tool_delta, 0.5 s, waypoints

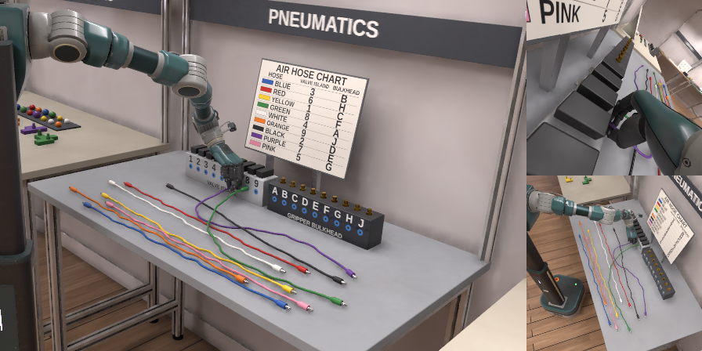R -59 664 1818, 7 100 -6, 73 -9 -68, 7, tips 15 33 124, 24 56 125, 6 54 125, -10 40 62, -21 39 56. Base. Camera 714, 2 32 95, 100 -6 0

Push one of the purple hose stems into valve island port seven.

R514493495500500507493t505538482i496480492m498481490r500500496l500501496 B500500499
